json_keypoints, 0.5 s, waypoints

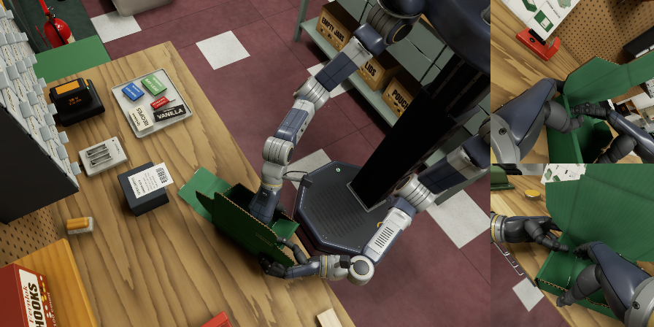R 591 60 929, -15 34 -93, 92 39 0, 96, tips 14 -10 123, 21 107 124, 4 107 125, -13 107 121, -27 103 103. L 630 112 951, 24 -96 -10, -95 -26 16, 48, tips 20 -23 124, 24 -85 126, 7 -88 125, -10 -40 60, -21 -39 54. Base. Camera 859 267 1899, -27 -39 -88, -87 50 5
{"right": {"points": [608.7, 18.8, 1040.2, 537.3, 37.5, 929.2, 644.2, 82.5, 928.6], "thumb": [13.9, -9.7, 123.5], "index": [20.9, 106.5, 123.6], "middle": [4.2, 106.6, 125.4], "ring": [-12.6, 106.6, 121.5], "little": [-27.4, 102.8, 103.1]}, "left": {"points": [601.0, 228.2, 963.0, 597.8, 103.7, 956.5, 662.5, 121.1, 945.4], "thumb": [20.0, -23.3, 123.8], "index": [24.0, -84.7, 125.6], "middle": [6.5, -87.6, 125.3], "ring": [-9.8, -39.7, 59.9], "little": [-21.2, -39.5, 54.2]}, "base": [0.0, 0.0, 0.000]}

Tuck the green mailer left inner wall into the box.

{"right": {"points": [600.0, 23.8, 1026.4, 534.7, 45.9, 915.3, 630.8, 85.6, 915.4], "thumb": [15.3, -3.5, 125.1], "index": [21.0, 105.6, 124.6], "ring": [-12.6, 106.6, 121.4], "little": [-27.8, 104.0, 102.2]}, "left": {"points": [598.5, 224.7, 959.0, 590.2, 99.3, 953.0, 661.9, 117.6, 940.7], "thumb": [15.0, -12.4, 124.4], "index": [23.6, -82.2, 125.6], "middle": [6.7, -83.7, 125.1], "ring": [-9.7, -41.0, 61.1], "little": [-21.5, -39.9, 55.4]}, "base": [-0.1, -0.1, 0.000]}
